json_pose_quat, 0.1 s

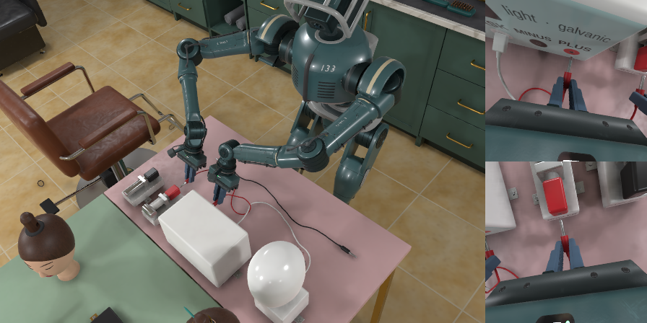R 527 -256 58, 35 -1 -94, -1 -100 0, 12. L 528 -98 60, 42 -2 -91, -2 -100 1, 12. Base. Camera 1087 741 1372, -42 -51 -75, -69 72 -10
{"right": {"position": [0.527, -0.256, 0.058], "rotation": [0.002, 0.984, -0.007, 0.176], "gripper": 0.012}, "left": {"position": [0.528, -0.098, 0.060], "rotation": [0.009, 0.976, -0.007, 0.215], "gripper": 0.012}, "base": [0.000, 0.000, 0.000]}

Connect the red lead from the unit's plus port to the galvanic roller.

{"right": {"position": [0.535, -0.257, 0.058], "rotation": [0.003, 0.984, -0.007, 0.177], "gripper": 0.000}, "left": {"position": [0.537, -0.097, 0.060], "rotation": [0.010, 0.976, -0.011, 0.215], "gripper": 0.000}}
